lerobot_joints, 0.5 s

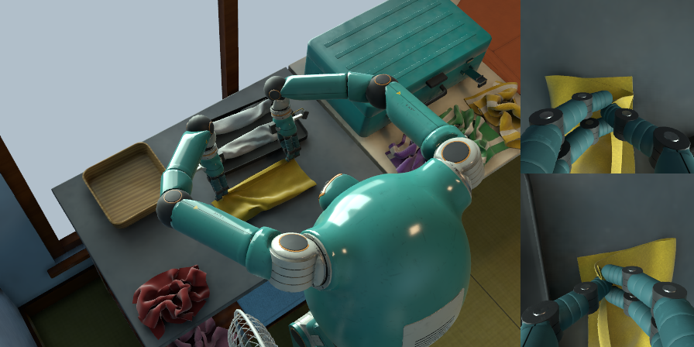R joints 83 27 -77 61 100 -93 -129, 454 -59 822, -41 1 -91, -91 2 41, 0, tips 0 -5 145, 12 3 146, -12 5 147. L joints 76 45 -73 75 -83 95 44, 446 193 823, -41 1 -91, 91 -1 -41, 0, tips 0 3 144, 12 -4 147, -12 3 144. Torso joints 475. Base. Camera -393 620 2466, 43 -29 -85, -53 -85 2
{"right_j1.pos": 83.2, "right_j2.pos": 26.6, "right_j3.pos": -76.7, "right_j4.pos": 61.2, "right_j5.pos": 100.3, "right_j6.pos": -92.7, "right_j7.pos": -129.1, "right_grip.pos": 0, "right_thumb_x.pos": 0.0, "right_thumb_y.pos": -4.9, "right_thumb_z.pos": 144.8, "right_index_x.pos": 11.5, "right_index_y.pos": 3.1, "right_index_z.pos": 146.0, "right_middle_x.pos": -11.5, "right_middle_y.pos": 4.7, "right_middle_z.pos": 147.1, "left_j1.pos": 76.5, "left_j2.pos": 45.1, "left_j3.pos": -73.3, "left_j4.pos": 74.8, "left_j5.pos": -82.8, "left_j6.pos": 94.7, "left_j7.pos": 43.9, "left_grip.pos": 0, "left_thumb_x.pos": 0.0, "left_thumb_y.pos": 2.8, "left_thumb_z.pos": 144.4, "left_index_x.pos": 11.5, "left_index_y.pos": -3.7, "left_index_z.pos": 147.1, "left_middle_x.pos": -11.5, "left_middle_y.pos": 3.5, "left_middle_z.pos": 144.5, "t1.pos": 474.6, "forward.pos": 0.0, "left.pos": 0.0, "turn_left.pos": 0.0}

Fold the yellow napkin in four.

{"right_j1.pos": 83.3, "right_j2.pos": 26.9, "right_j3.pos": -76.5, "right_j4.pos": 62.0, "right_j5.pos": 100.3, "right_j6.pos": -92.8, "right_j7.pos": -128.4, "right_grip.pos": 0, "right_thumb_x.pos": 0.0, "right_thumb_y.pos": 19.9, "right_thumb_z.pos": 129.1, "right_index_x.pos": 11.5, "right_index_y.pos": -16.3, "right_index_z.pos": 135.1, "right_middle_x.pos": -11.5, "right_middle_y.pos": -17.9, "right_middle_z.pos": 134.5, "left_j1.pos": 76.5, "left_j2.pos": 45.6, "left_j3.pos": -73.2, "left_j4.pos": 75.5, "left_j5.pos": -82.7, "left_j6.pos": 94.7, "left_j7.pos": 44.2, "left_grip.pos": 0, "left_thumb_x.pos": 0.0, "left_thumb_y.pos": -20.1, "left_thumb_z.pos": 130.1, "left_index_x.pos": 11.5, "left_index_y.pos": 18.9, "left_index_z.pos": 134.6, "left_middle_x.pos": -11.5, "left_middle_y.pos": 18.2, "left_middle_z.pos": 135.3, "t1.pos": 474.6, "forward.pos": -0.1, "left.pos": 0.0, "turn_left.pos": 0.0}
